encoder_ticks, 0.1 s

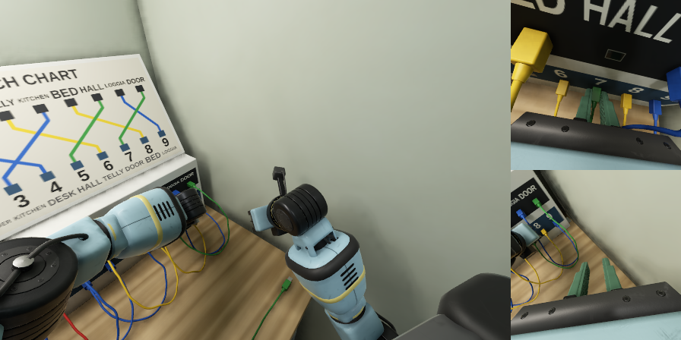R joints 37 7 -13 126 3 -103 15, 505 -200 187, 68 3 -73, 3 -100 -2, 25. L joints 100 -10 -122 41 -116 66 -80, 676 49 80, 56 35 -75, 52 -85 -1, 15. Torso joints 483. Base. Head -22 34. Camera 138 -33 604, 77 -31 -56, -37 -93 0
2467,2130,1896,3487,2084,875,2223,25,3180,1935,662,2517,734,2797,1132,15,483,0,0,2048,1800,2434

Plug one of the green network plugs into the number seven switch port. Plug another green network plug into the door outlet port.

2467,2129,1895,3487,2084,875,2223,25,3186,1943,661,2539,727,2799,1152,0,483,0,0,2048,1800,2434
